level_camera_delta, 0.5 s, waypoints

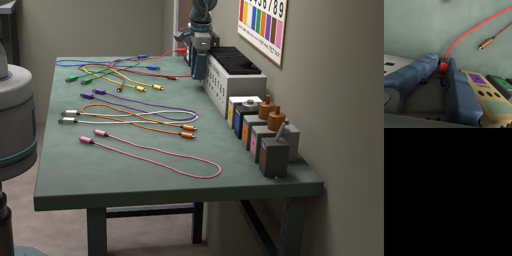R 32 476 1705, -4 99 13, -18 -13 97, 22. Base. Camera 520, 1 36 93, 100 -4 0

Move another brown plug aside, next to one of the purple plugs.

R473458490501504500500 B500500500
